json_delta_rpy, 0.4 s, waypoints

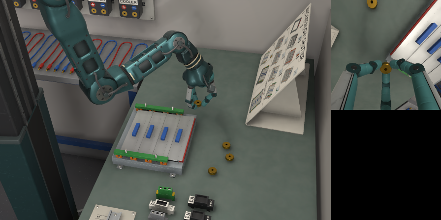R 418 183 96, 0 0 -100, -100 7 0, 20, tips 0 -18 152, 16 9 151, -16 9 151. Base. Camera 419 -914 1022, -8 75 -66, 100 7 -4

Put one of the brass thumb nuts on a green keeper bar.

{"arm": {"position": {"x": -49.4, "y": 10.4, "z": 2.9}, "rotation": {"roll": 0.2, "pitch": 0.4, "yaw": 16.5}, "grip": 0.04, "thumb": {"thumb_x": 0.0, "thumb_y": 8.9, "thumb_z": -4.0}, "index": {"index_x": -11.0, "index_y": -6.0, "index_z": -5.9}, "middle": {"middle_x": 11.8, "middle_y": -6.9, "middle_z": -6.5}}, "base": {"forward": -0.1, "left": 0.0, "turn_left": 0.0}}
